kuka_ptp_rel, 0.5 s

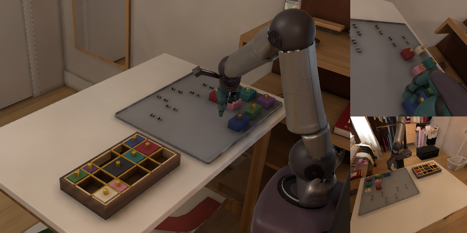R joints -20 19 -52 119 -23 24 63, 417 -247 102, 0 1 -100, 33 -94 -1, 27, tips 15 26 124, 24 67 125, 6 68 125, -10 40 66, -21 39 59. Torso joints 585. Base. Camera -55 990 880, 39 -75 -53, -87 -50 6

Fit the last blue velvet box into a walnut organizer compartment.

PTP_REL {A1 15.72, A2 4.42, A3 6.60, A4 -1.08, A5 5.58, A6 -6.67, A7 -8.41}
GRIP(27.3)
